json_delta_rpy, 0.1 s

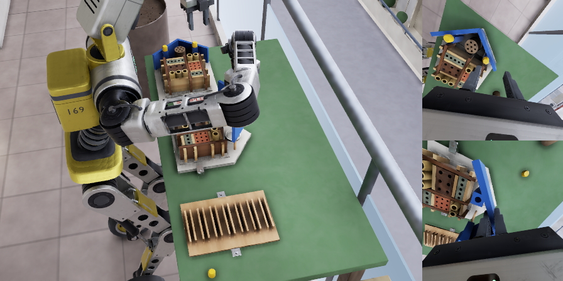R 415 -55 152, 0 0 -100, 84 55 0, 10. L 376 343 171, 1 0 -100, 96 28 1, 49. Base. Camera 72 -1050 1112, 16 65 -74, 97 -25 -2

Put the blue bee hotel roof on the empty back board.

{"right": {"position": {"x": 0.0, "y": 0.0, "z": -5.0}, "grip": 0.00}}
